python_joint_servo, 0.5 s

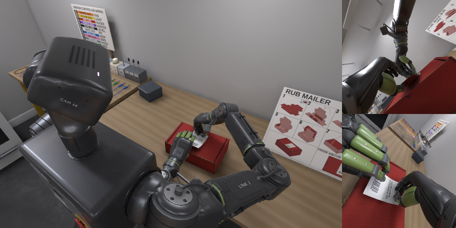R joints 66 27 -71 81 89 -59 -38, 519 -18 93, 5 4 -100, 14 99 5, 11, tips 15 34 124, 21 60 125, 4 60 125, -13 60 121, -28 62 109. L joints 13 6 -69 105 99 79 -112, 429 -16 116, 84 24 -48, -51 7 -86, 29, tips 13 -25 125, 21 -68 126, 4 -68 125, -13 -69 121, -28 -71 110. Torso joints 427. Base. Camera -102 -349 797, 60 49 -64, 59 -80 -6
right.servo_j([1.153, 0.464, -1.246, 1.417, 1.548, -1.033, -0.658])
right.gripper.move(0.011)
right.move_thumb(0.015, 0.034, 0.124)
right.move_index(0.021, 0.060, 0.125)
right.move_middle(0.004, 0.060, 0.125)
right.move_ring(-0.013, 0.060, 0.121)
right.move_little(-0.028, 0.062, 0.109)
left.servo_j([0.219, 0.108, -1.211, 1.824, 1.725, 1.382, -1.959])
left.gripper.move(0.029)
left.move_thumb(0.013, -0.025, 0.125)
left.move_index(0.021, -0.068, 0.126)
left.move_middle(0.004, -0.068, 0.125)
left.move_ring(-0.013, -0.069, 0.121)
left.move_little(-0.028, -0.071, 0.110)
torso.move(0.427)
base.move(0.000, 0.000, 0.000)

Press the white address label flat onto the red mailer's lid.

right.servo_j([1.140, 0.463, -1.249, 1.408, 1.548, -1.023, -0.673])
right.gripper.move(0.012)
right.move_thumb(0.013, 0.033, 0.125)
right.move_index(0.021, 0.059, 0.126)
right.move_middle(0.004, 0.060, 0.126)
left.servo_j([0.198, 0.110, -1.224, 1.843, 1.707, 1.395, -1.969])
left.gripper.move(0.028)
left.move_thumb(0.014, -0.025, 0.125)
left.move_middle(0.004, -0.069, 0.125)
left.move_little(-0.028, -0.071, 0.109)
